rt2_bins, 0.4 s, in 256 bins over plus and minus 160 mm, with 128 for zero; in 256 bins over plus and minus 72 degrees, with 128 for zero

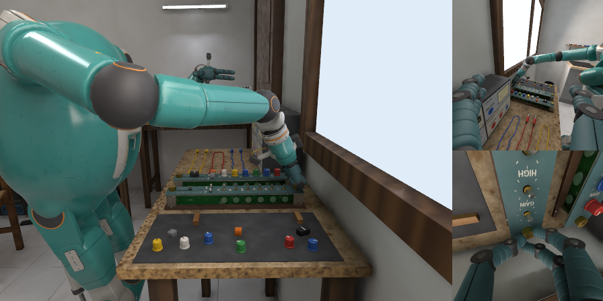R 601 -153 58, 44 26 -86, -6 96 26, 0, tips 0 -10 143, 12 15 146, -12 -2 141. L 369 293 339, 29 -96 -7, -96 -29 5, 126, tips 0 75 145, 12 -74 147, -12 -74 147. Base. Camera 425 -809 314, -1 97 -25, 100 1 -2

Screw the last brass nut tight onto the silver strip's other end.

0 127 129 128 128 128 87 255 128 128 128 128 127 128 128 127 128 128 128 128 128 128 128 0 128 128 128 128 128 128 128 128 128 128 128 128
